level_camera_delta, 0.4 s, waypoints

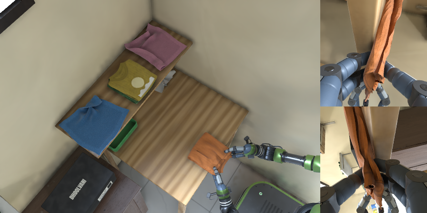R 291 1685 545, -99 14 -5, 14 98 -10, 2, tips 0 -12 146, 12 6 147, -12 9 148. L 220 1685 447, -23 13 96, -14 -98 10, 2, tips 0 13 146, 12 -7 148, -12 -6 147. Base. Camera 2493, -4 90 44, 100 4 0

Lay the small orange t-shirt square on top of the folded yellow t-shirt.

R496477503491496490498t500534479i500475485m500471484 L496477502493503489498t500466478i500529484m500526485
